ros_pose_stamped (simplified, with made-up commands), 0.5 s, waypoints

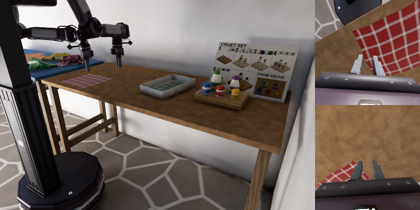R 476 -161 908, 0 0 -100, -55 -84 0, 26. L 304 -47 907, 0 0 -100, 55 83 0, 26. Base. Camera -588 -1091 1232, 79 46 -41, 51 -86 -1
right_pose: {position: {x: 0.4756, y: -0.1608, z: 0.9082}, orientation: {x: -0.958, y: 0.286, z: 0.001, w: 0.001}}
right_gripper: {position: 0.0259}
left_pose: {position: {x: 0.3042, y: -0.0467, z: 0.9073}, orientation: {x: 0.289, y: 0.957, z: -0.002, w: 0.000}}
left_gripper: {position: 0.0259}
base: {forward: 0.0000, left: 0.0000, turn_left: 0.000}

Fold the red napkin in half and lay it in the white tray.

right_pose: {position: {x: 0.4755, y: -0.1611, z: 0.9082}, orientation: {x: -0.958, y: 0.286, z: 0.001, w: 0.002}}
left_pose: {position: {x: 0.3041, y: -0.0470, z: 0.9073}, orientation: {x: 0.293, y: 0.956, z: 0.002, w: 0.001}}
base: {forward: 0.0038, left: 0.0561, turn_left: -0.034}
